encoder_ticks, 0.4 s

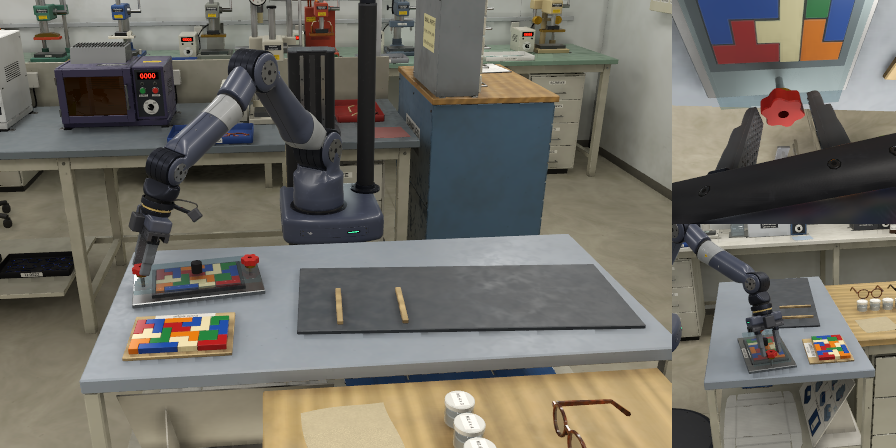R joints 39 51 61 -12 50 -147, 531 -423 64, 14 -31 -94, 91 40 0, 45. Torso joints 424. Base. Camera 1923 -145 716, -92 10 -38, 11 99 0
2490,2630,2747,1916,2617,381,45,424,0,0,2048

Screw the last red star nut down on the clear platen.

2511,2693,2606,2003,2805,305,45,424,0,0,2048
